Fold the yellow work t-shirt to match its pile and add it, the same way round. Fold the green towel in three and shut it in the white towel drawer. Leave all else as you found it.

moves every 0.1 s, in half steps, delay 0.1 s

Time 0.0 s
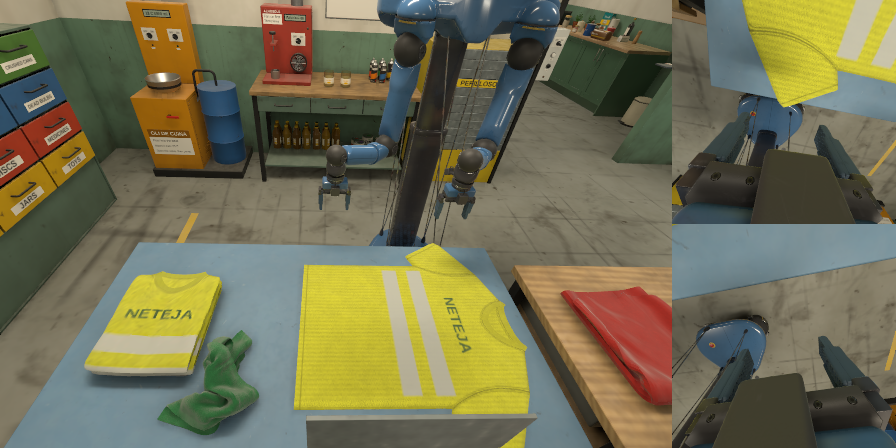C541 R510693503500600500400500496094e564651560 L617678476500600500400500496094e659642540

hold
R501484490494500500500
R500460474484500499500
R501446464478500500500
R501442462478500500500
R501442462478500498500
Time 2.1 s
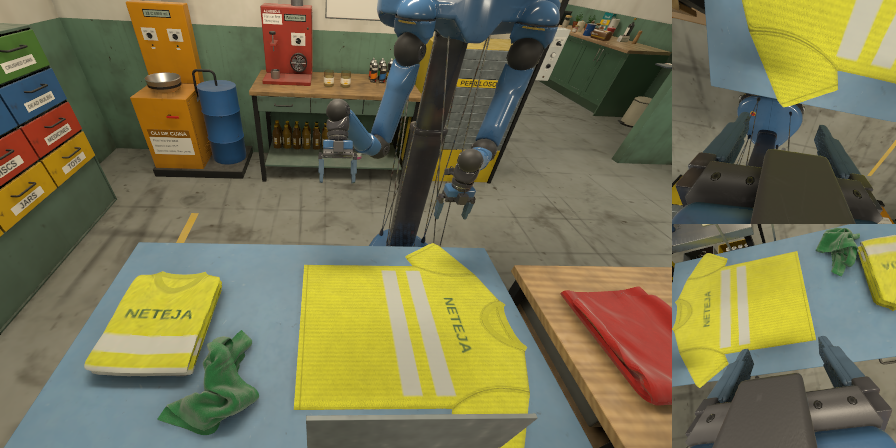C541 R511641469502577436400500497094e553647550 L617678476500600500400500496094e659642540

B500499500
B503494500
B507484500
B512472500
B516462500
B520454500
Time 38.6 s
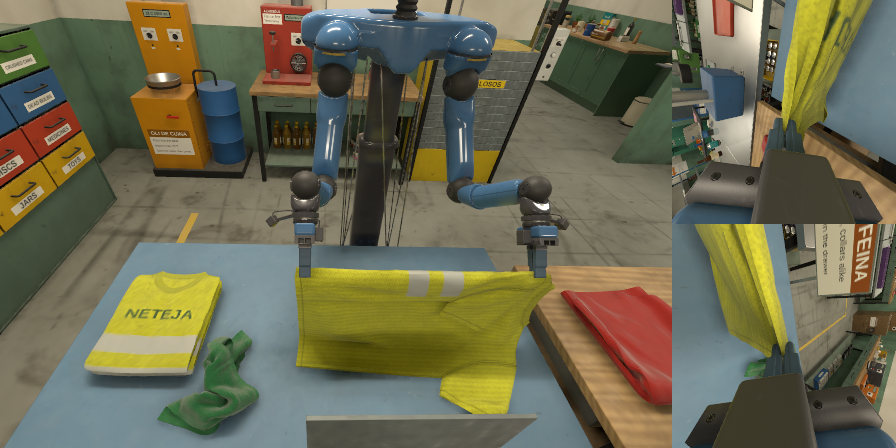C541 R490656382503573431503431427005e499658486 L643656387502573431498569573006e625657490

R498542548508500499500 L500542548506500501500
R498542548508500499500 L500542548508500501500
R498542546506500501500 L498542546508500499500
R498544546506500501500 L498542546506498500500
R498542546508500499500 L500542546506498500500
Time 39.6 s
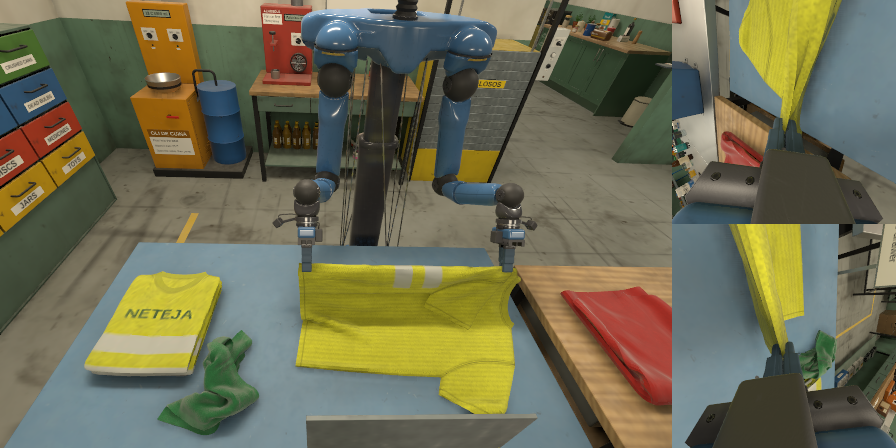C541 R489680408502581442503442419005e502667511 L642680413502581442497558581006e619667514

R498542546508500501500 L498542546508500501500
R498544546508500501500 L498544546508500501500
R500544546508500501500 L500544546508500499500
R500544546508500499500 L500544544508500499500
R498544544508500499500 L498544544508500499500
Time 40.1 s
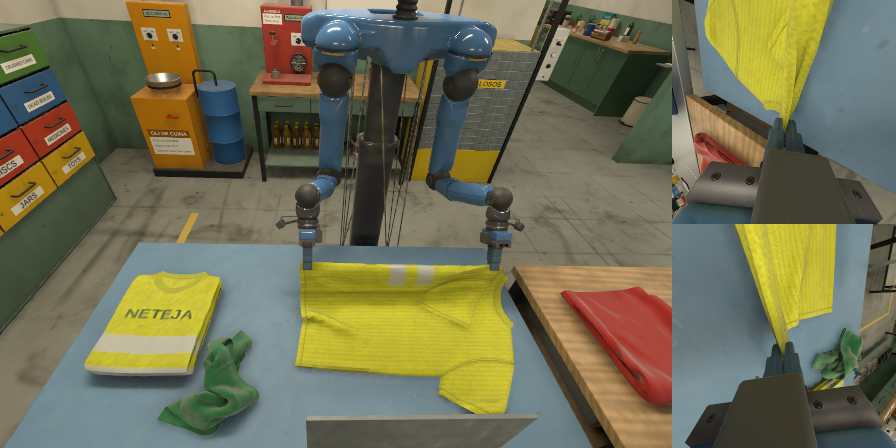C541 R489694422502586449503449414005e505669525 L642694427502586449497551586006e615669528

R498542544508500501500 L498544544508500499500
R498540544508500501500 L500540544508500499500
R497540542508500501500 L500540544508500501500
R497540542508500501500 L499538542508500501500
R499536540508500499500 L499536540508500499500
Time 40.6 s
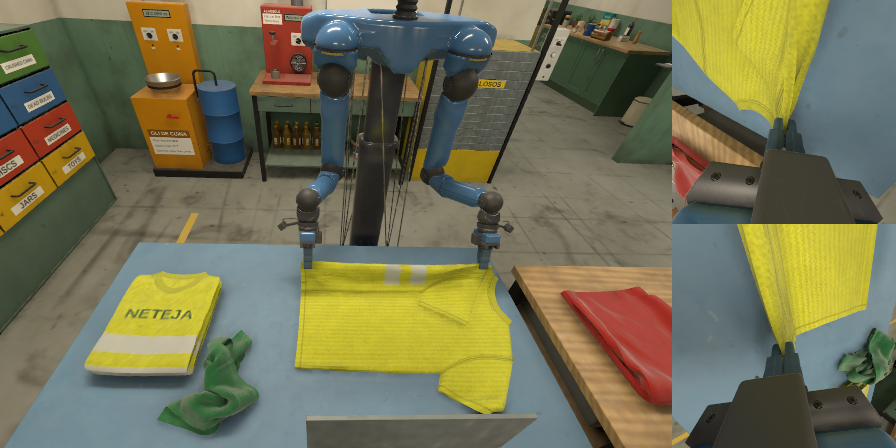C541 R488704432502589455504455411005e507669534 L641704438501589455497545589006e612669536

R499534538508500499500 L499534540508500499500
R497532538508500501500 L499530538508500499500
R497528536508500501500 L499528536508500499500
R499524534508500499500 L499524534508500501500
R500520530 L499522532506500501500
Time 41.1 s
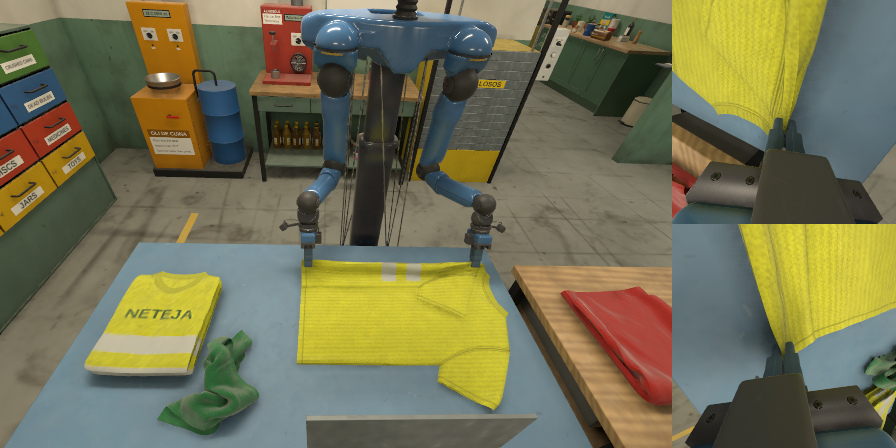C541 R488713443502592462504462408005e509668541 L641713448502592461497539592006e609668543

R500518530504500502500 L500520528504500500500
R498516528504500502500 L500516528504500500500
R498514526 L498514526504498500500
R498512524502500500500 L498512524
R500510520504500500500 L500510520502500500500
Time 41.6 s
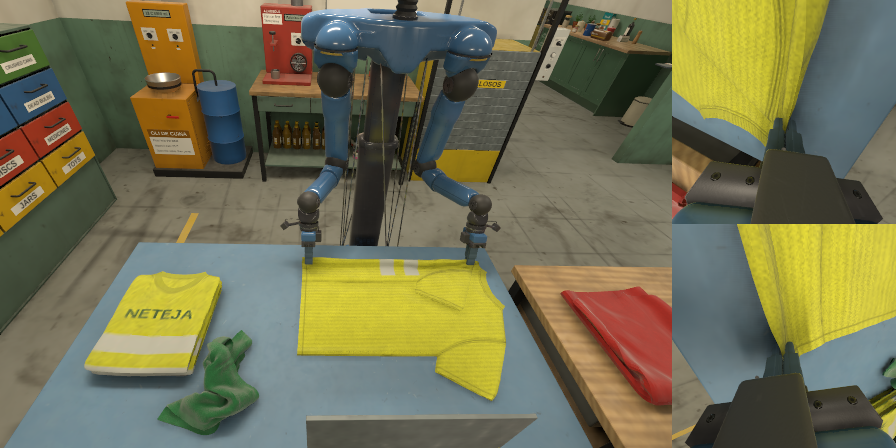C541 R488718451501594465504465407005e512667547 L641718456501594465496535594006e607667548

L501504510
hold
hold
hold
hold
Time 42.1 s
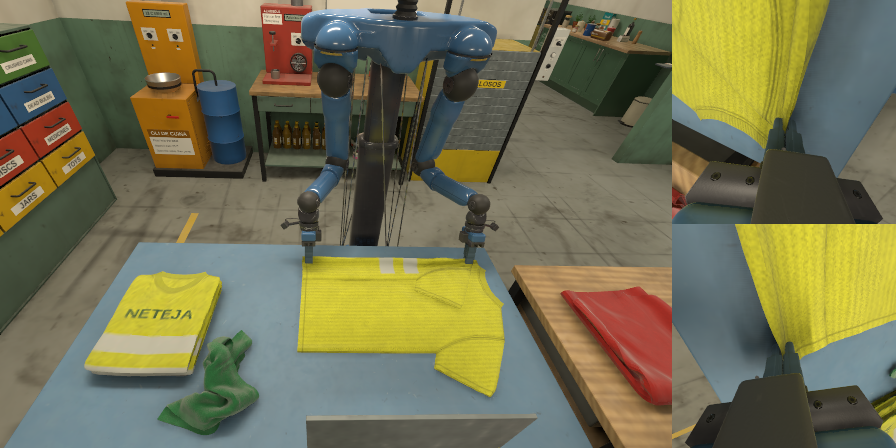C541 R488719453502594466504466406005e512667548 L641719458501594466496534594006e606667550

R498500502500500500539 L500500500500500500539
hold
R500498500 L500498502
hold
R500498500498502500500 L500498500
R498496500 L500498500
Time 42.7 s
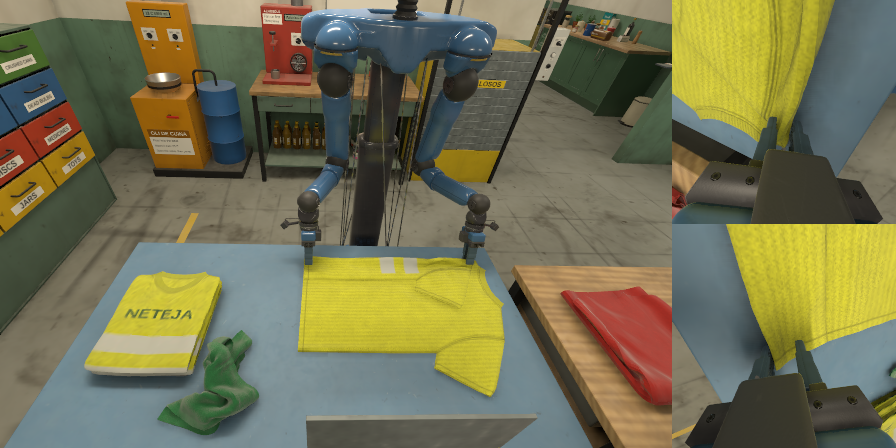C541 R487719453502594466504466406040e512667548 L641719458501594466496534594029e605667550

L500496500
R500496500 L500496500502502500500
R500490500502500500500 L500490500
R500484498504500502500 L500484500502500500500
R502474498504500502500 L500474498504498500500
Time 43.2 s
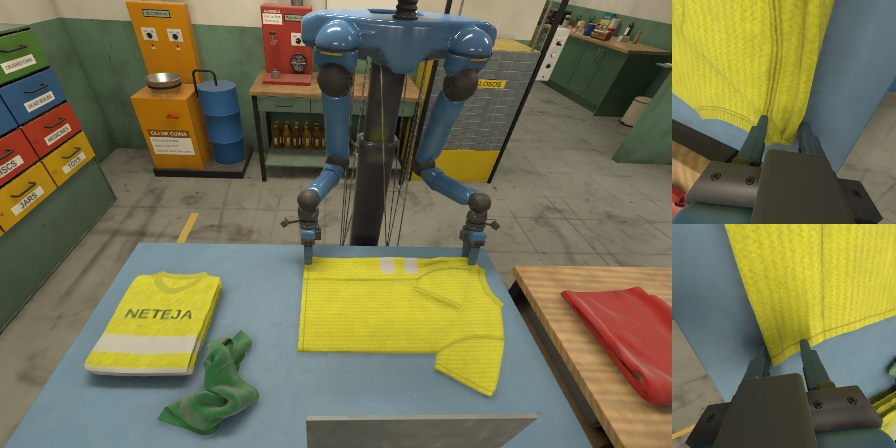C541 R487717453501594466503466406044e513667548 L641717458501594467497533594045e606667550

R502466498504500500500 L500464496504500500500
R500460496504500500500 L500460496504500500500
R500456494504500500500 L502458496504500500500
R499456492504500500500 L501456494504500502500
R499460492504500500500 L500458494504500502500
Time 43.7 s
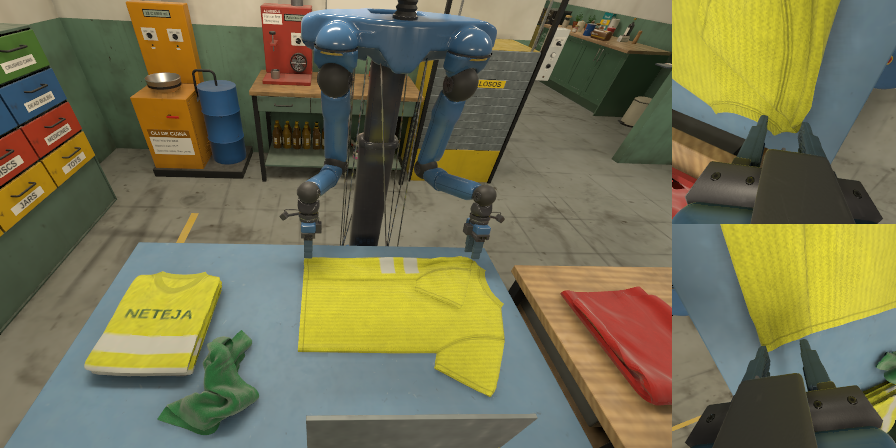C541 R487707452501595470503470405044e511668545 L641707457501595470497530595045e608668547

R501466492504500500500 L500466494504500500500
R501474492504500500510 L499474492504500500510
R499480490504500500500 L499482490504500500500
R501486490506500500500 L499486488504500500500
R501490486506500500500 L497488482506500501500
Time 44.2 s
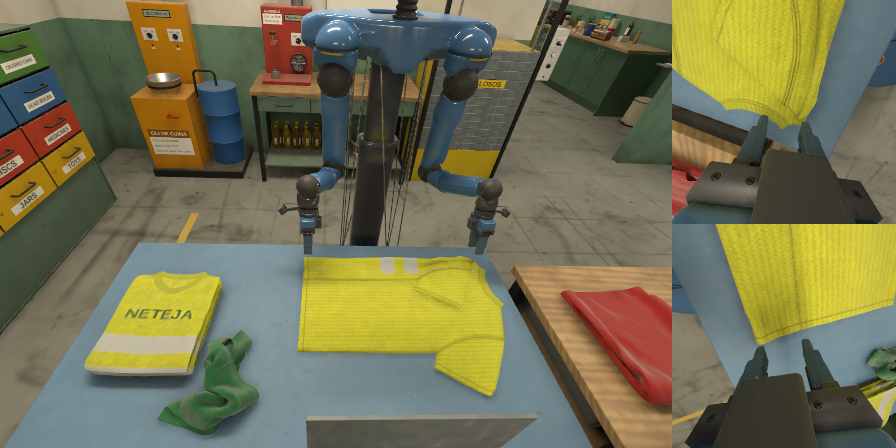C541 R487699449501596473503473404054e508669538 L641699455502596474496526596048e611669541

R501490482504500502500 L494488476506500501500
R500488478504500502500 L492490471506500500500
R500490478506500500500 L489490465504500500500
R500490474506500500500 L487490459504500502500
R502490470506500500500 L486490455506500501500
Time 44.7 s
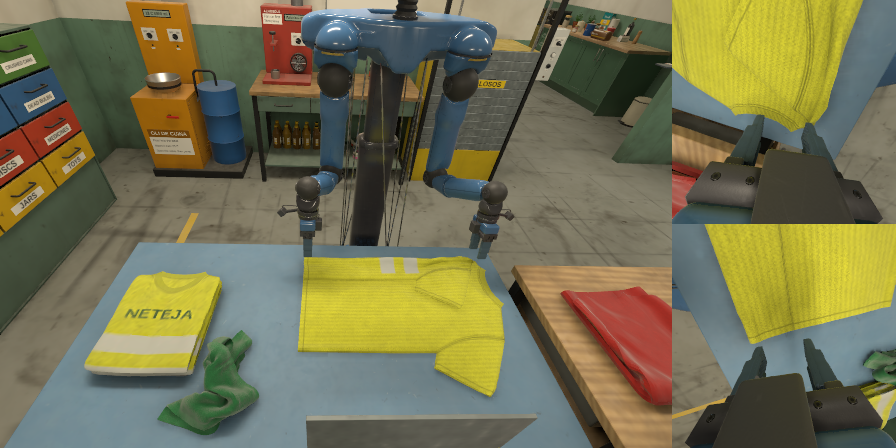C541 R488696444500598478503478402054e506669529 L638696447501598479496521598055e614669531

R501490468506500500500 L484490449506500500500
R501490466504500500500 L483490445504500500500
R501492464504500500500 L481492441504502502500
R501492462506500501500 L479492436506500501500
R503492458506500501500 L476492432506500500500
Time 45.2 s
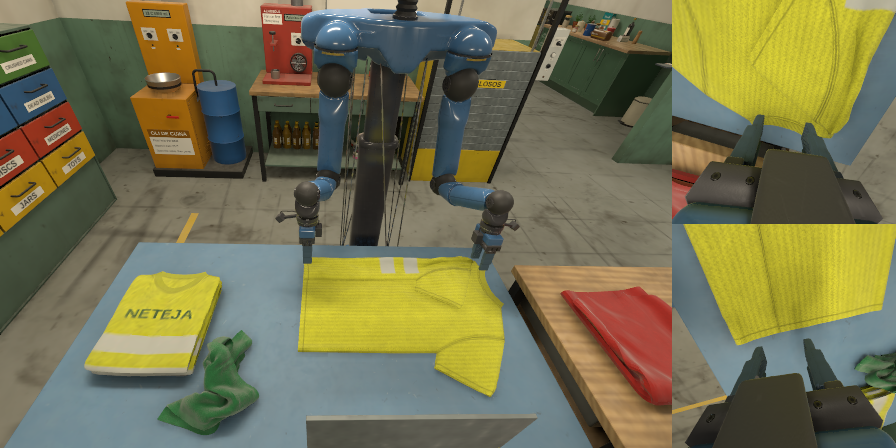C541 R488694434500599483503483401054e503668517 L634694432500599484497516599055e618667515

R502494456504500500500 L476494428504500500500
R500494454504500500500 L476494424504500500500
R502494452506500500500 L473494422504500500500
R502496450506500500500 L471494418504500502500
R502496450504500500500 L471494414504500502500
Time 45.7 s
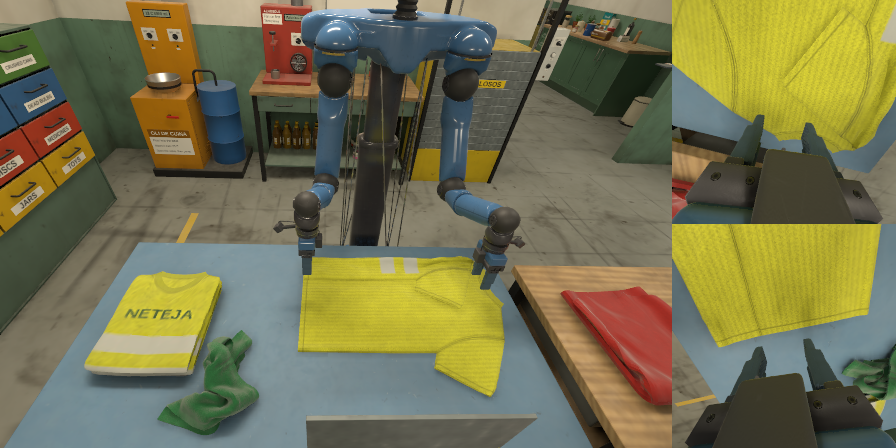C541 R489692421500599489503489401054e501665502 L627693410501599489496511599055e618660494

R502496448504500500500 L470496410504500500500
R501496444504500502500 L468496408504500500500
R502498446504500502500 L468496410504500500500
R502498448504500500500 L473498414504500500500
R501498466 L481498441
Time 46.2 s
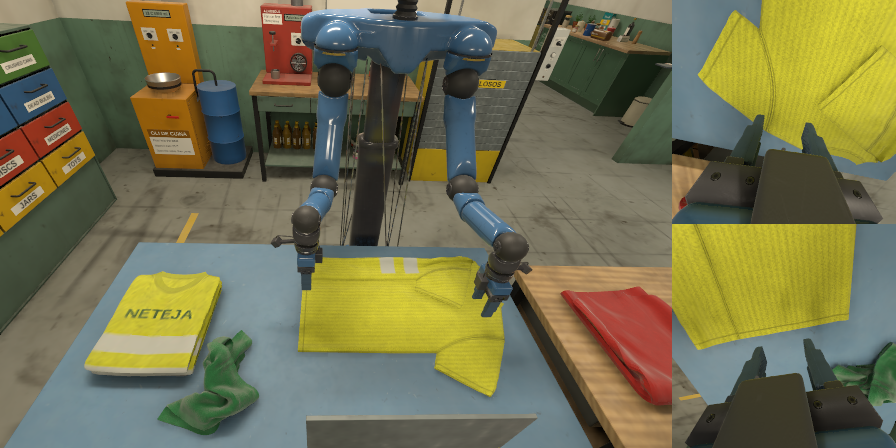C541 R489692406500600494503494400054e500658486 L618692385501600495496505600055e616644470

R501498488 L492498477
hold
hold
R500498502
hold
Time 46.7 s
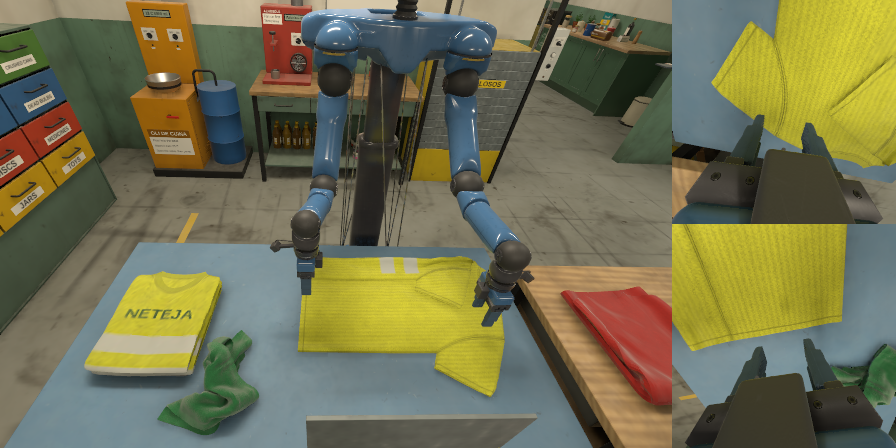C541 R489691403500600494503494400054e500656482 L616691380501600495496505600055e615636463

hold
R498502498
hold
hold
hold
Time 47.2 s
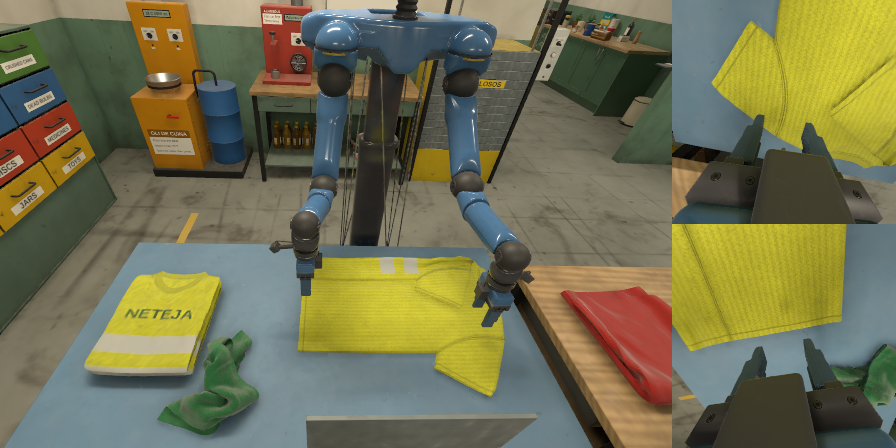C541 R489692402500600494503494400054e499656482 L616692380501600495496505600055e615636463

B502500500
B506500500
B511500500
B517500500
B521500500
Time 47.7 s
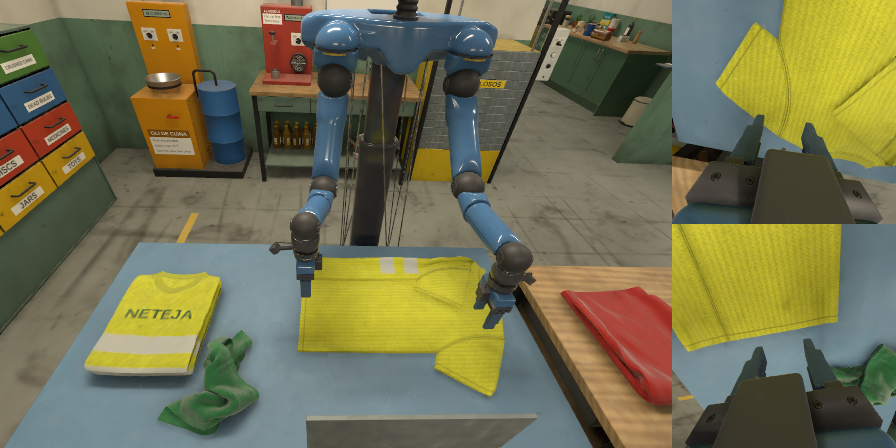C541 R489691400500600494503494400054e500656480 L617691377501600495496505600055e615636461

B525500500
B527500500
B529500500
B529500500
B528500500
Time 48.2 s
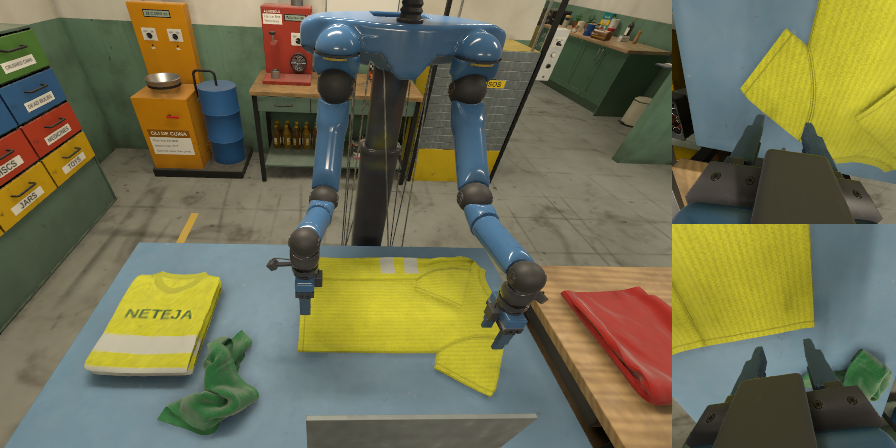C541 R490692384500600494503494400054e500656466 L617692362501600495496505600055e615636447

B526500500
B524500500
B520500500
B516500500
B511500500
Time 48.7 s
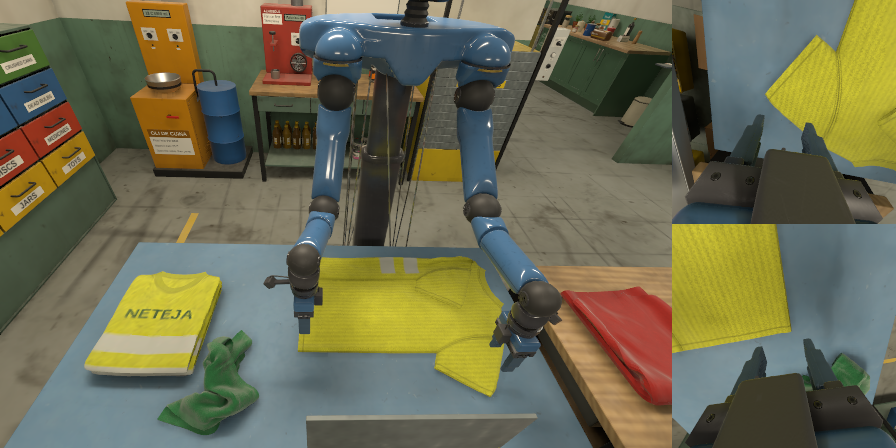C541 R490692370500600494503494400054e501656450 L618692348501600495496505600055e616636431

B506500500
hold
hold
hold
hold
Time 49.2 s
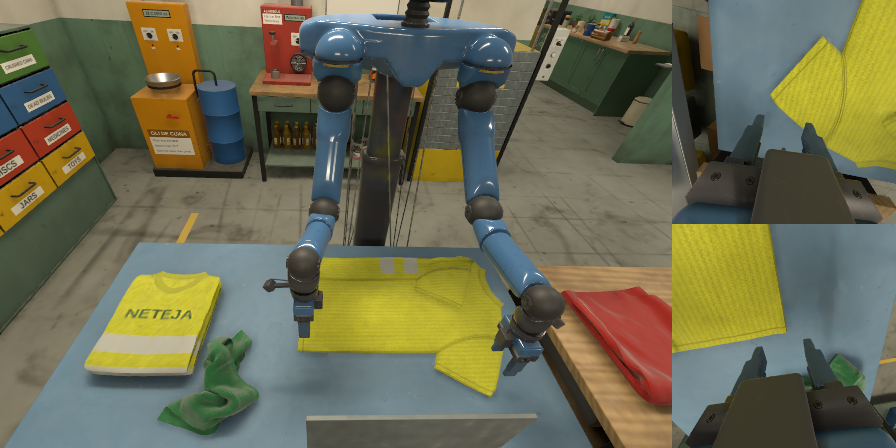C541 R490692369500600494503494400054e501656448 L618692347501600495496505600055e616636429

hold
hold
R500504500 L500504500
R500516502e500518500 L500516502e500518500
R500532502e500536500 L500532502e500536500
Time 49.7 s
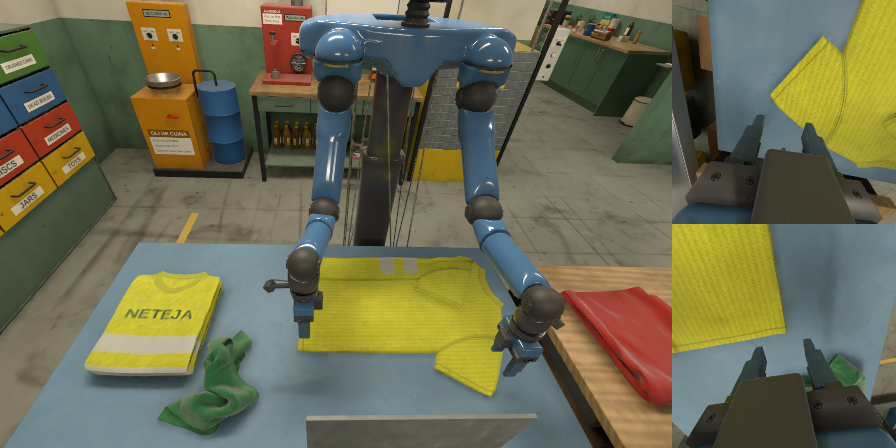C541 R490693369500600494503494400054e501656448 L618693346501600495496505600055e616636429

R500544500e500544500 L500544500e500544500
R500544498e500542500 L500544498e500542500
R500538500e500540500 L500538500e500540500
R500524502e500530498 L500524500e500530500
hold
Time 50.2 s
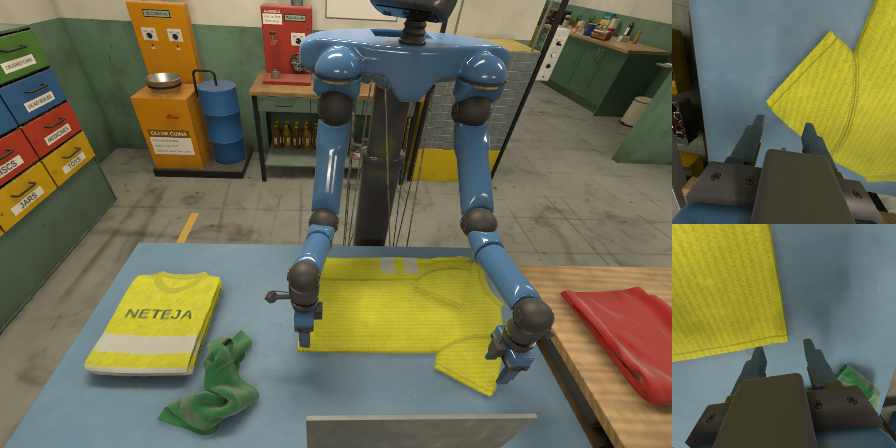C541 R490704369500600494503494400054e501667449 L618704346501600495496505600055e616647429

hold
hold
hold
hold
R500514502502500500492 L498514502502500500491
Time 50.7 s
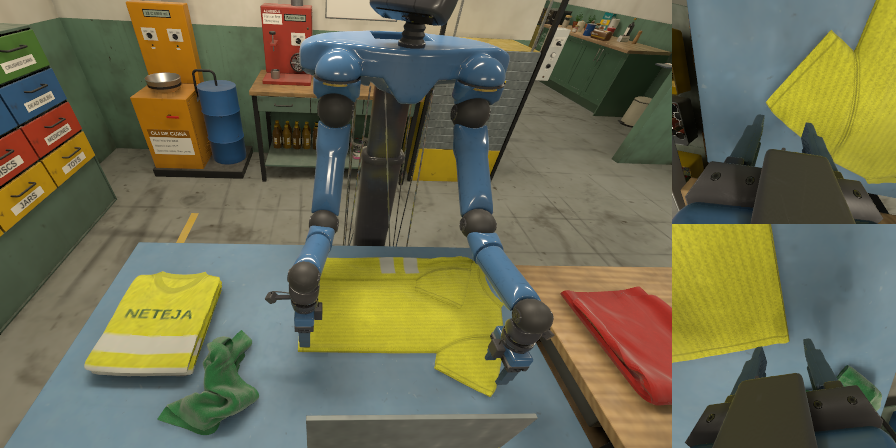C541 R490704369500600494503494400054e501668448 L618704346501600495496505600055e616648429

R500526506 L496526502
R501530508502500500500 L494530502502500500500
R503530508502500500500 L494530502
R503530508504500500500 L496528502502500502500
R500528506 L496528502502500502500
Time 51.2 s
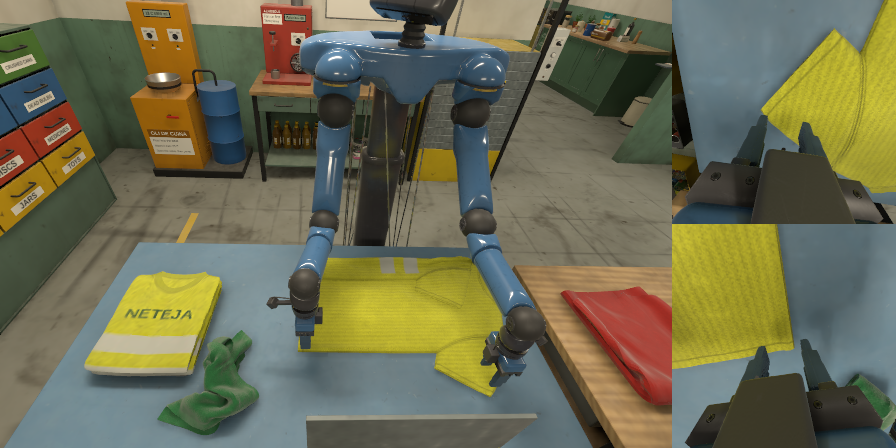C541 R491712371500600497503497400046e501669450 L616712347500600497496503600046e616647428

R500528506502498500500 L496530502502500500500
R503528508504498500500 L494530502502500500500
R503530508 L496528502502500500500
R500528506502500500500 L496526502502500500500
R500516504 L498516502
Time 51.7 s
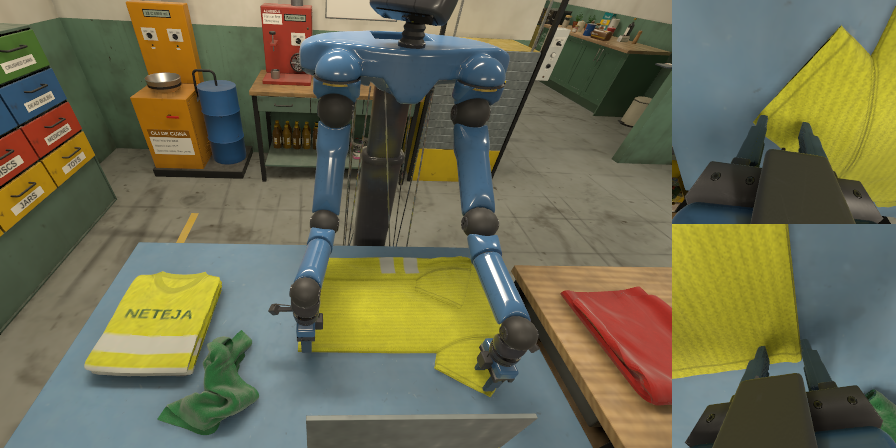C541 R491720372500600500504500400046e501670451 L615720347500600500496500600046e615644426

R500504502
hold
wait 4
R500498502
hold
hold
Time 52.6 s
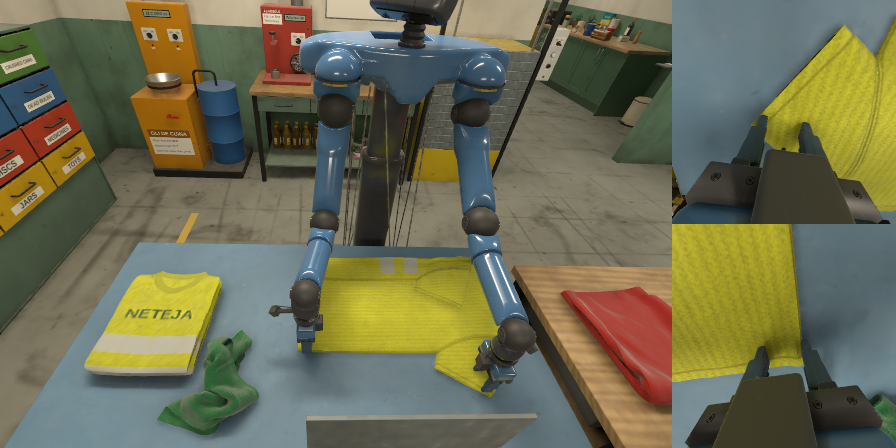C541 R491721373500600500504500400046e501670452 L615721348500600500496500600046e615643426

hold
R500500502 L500500500
R500502504 L500504500
R500502506 L500504500
R500502504 L500504500
R500502500 L500504500
